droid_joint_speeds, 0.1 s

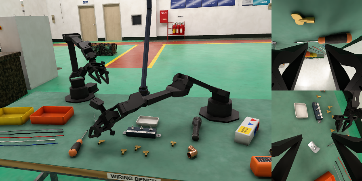R joints 53 -9 110 11 39 133, 306 -108 1069, 29 58 -76, 95 -5 32, 66. L joints 37 63 31 42 58 -69, 543 -41 907, 5 -75 -66, 100 -1 8, 38. Camera 1225 464 1391, -87 -37 -33, -37 93 -5

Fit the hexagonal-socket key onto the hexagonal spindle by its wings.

[0.00, 0.00, 0.00, 0.00, 0.00, 0.00, 0.00, 0.22, -0.08, -0.13, -1.06, 0.20, 1.83, 0.42]
